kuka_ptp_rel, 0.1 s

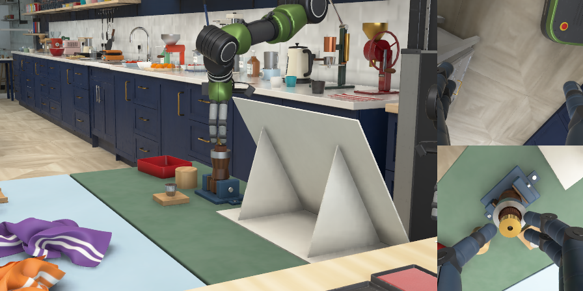R joints 6 34 45 -24 -111 -39, 590 -314 955, 0 0 -100, 86 51 0, 32, tips 0 -25 145, 12 25 147, -12 24 146. L joints 0 19 50 0 -109 0, 477 221 849, 0 0 -100, -100 0 0, 126, tips 0 75 145, 12 -74 147, -12 -74 147. Torso joints 830. Base. Camera 1747 592 1204, -77 -61 -18, -62 79 0

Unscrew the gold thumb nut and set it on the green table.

R: PTP_REL {A1 0.00, A2 -0.03, A3 0.06, A4 0.00, A5 -0.03, A6 -0.01}
R: GRIP(22.5)
